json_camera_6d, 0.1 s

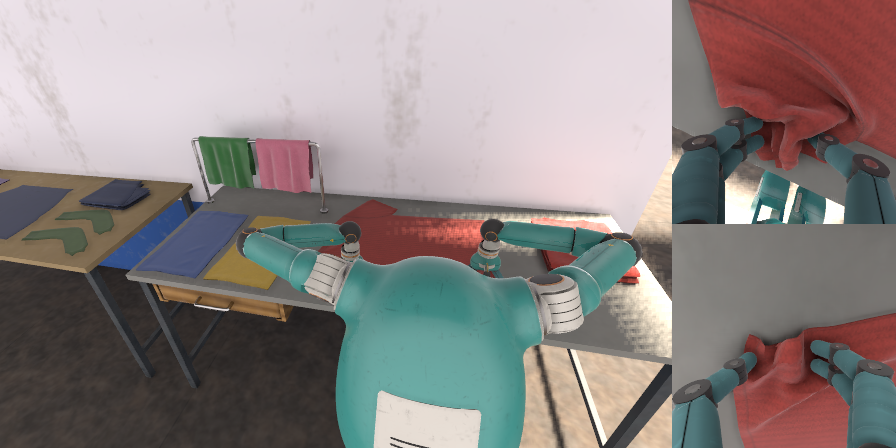R 486 213 1193, 5 83 56, -97 -9 23, 59, tips 0 -39 145, 12 37 146, -12 37 146. L 54 228 1216, 5 86 52, 97 -16 18, 47, tips 0 34 145, 12 -31 146, -12 -30 146. Base. Camera 1683, -6 -83 -55
{"right": {"position": [0.486, 0.213, 1.193], "rotation": [-0.244, 0.556, -0.794, -0.968, -0.094, 0.232], "gripper": 0.059, "thumb": [0.000, -0.039, 0.145], "index": [0.012, 0.037, 0.146], "middle": [-0.012, 0.037, 0.146]}, "left": {"position": [0.054, 0.228, 1.216], "rotation": [-0.241, -0.491, 0.837, 0.969, -0.164, 0.183], "gripper": 0.047, "thumb": [0.000, 0.034, 0.145], "index": [0.012, -0.031, 0.146], "middle": [-0.012, -0.030, 0.146]}, "base": [0.000, 0.000, 0.000]}

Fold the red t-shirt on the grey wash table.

{"right": {"position": [0.486, 0.216, 1.195], "rotation": [-0.244, 0.554, -0.796, -0.968, -0.091, 0.234], "gripper": 0.030, "thumb": [0.000, -0.019, 0.141], "index": [0.012, 0.022, 0.144], "middle": [-0.012, 0.021, 0.144]}, "left": {"position": [0.053, 0.231, 1.217], "rotation": [-0.242, -0.488, 0.839, 0.970, -0.154, 0.190], "gripper": 0.049, "thumb": [0.000, 0.035, 0.145], "index": [0.012, -0.033, 0.146], "middle": [-0.012, -0.033, 0.146]}, "base": [0.000, 0.000, 0.000]}
